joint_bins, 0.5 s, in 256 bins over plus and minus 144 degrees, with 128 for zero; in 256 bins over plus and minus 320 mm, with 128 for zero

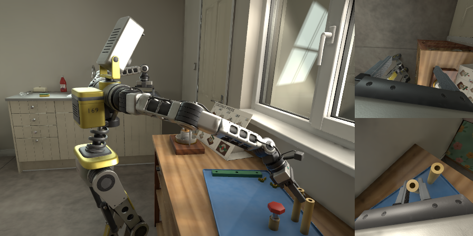R joints 88 75 -119 50 74 -34 -126, 435 -774 103, 34 -58 -74, -86 -51 1, 23. L joints 117 69 -104 93 100 -101 79, 430 400 282, 0 0 -100, 83 -56 0, 110. Torso joints 426. Base. Camera -328 -1094 546, 56 79 -24, 82 -57 3

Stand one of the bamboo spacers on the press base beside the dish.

134 131 131 133 125 121 125 0 128 128 128 128 128 128 128 255 128 128 128 128
